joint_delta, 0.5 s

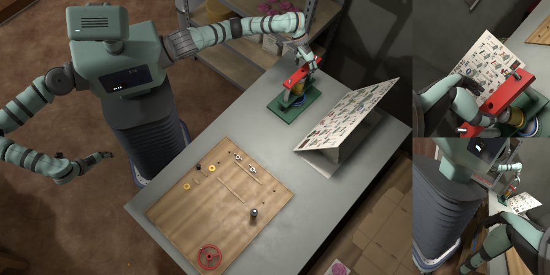R joints 61 80 -65 121 148 -77 -38, 311 -199 177, -27 0 -96, -25 97 7, 81, tips 13 -10 103, 18 89 104, 3 90 105. L joints -28 56 72 96 102 -103 23, 199 707 261, 1 1 -100, -89 -46 -1, 52, tips 13 -7 104, 18 -72 105, 3 -72 106. Torso joints 247. Base. Camera 976 129 1447, -44 8 -89, 28 96 -6

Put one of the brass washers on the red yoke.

L497504503499505498503513t500510500i498489500m500506496 B500500500
